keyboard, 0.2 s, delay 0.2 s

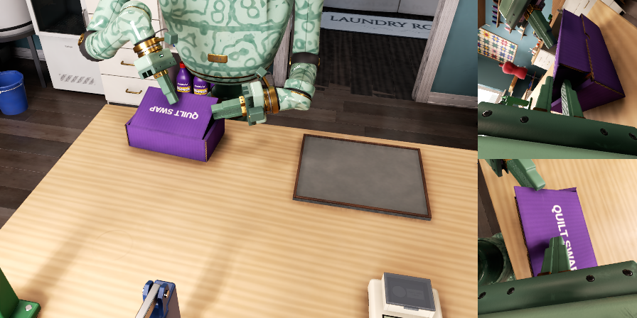R -163 591 972, 42 82 -39, -34 -25 -91, 0. L -51 613 947, -98 16 -14, 12 95 29, 15. Base. Camera 1588, 0 63 78, 100 -1 0

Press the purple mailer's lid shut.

R> d2 f10 w4 L> d19 r23 s6
